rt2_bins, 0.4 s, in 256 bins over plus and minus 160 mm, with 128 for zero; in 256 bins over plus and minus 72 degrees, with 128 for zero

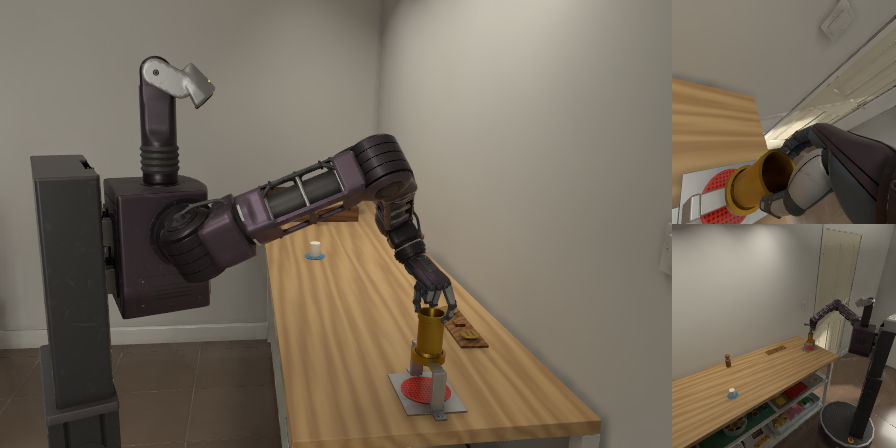R 533 -191 183, 0 0 -100, 37 -93 0, 50, tips 13 8 105, 19 71 105, 5 70 106, -9 36 47, -18 35 42. Base. Camera -157 -1006 627, 48 84 -25, 87 -48 4

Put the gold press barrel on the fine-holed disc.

0 126 127 127 128 128 136 93 126 112 130 129 139 129 128 137 130 128 128 128 128 128 128 128 128 128
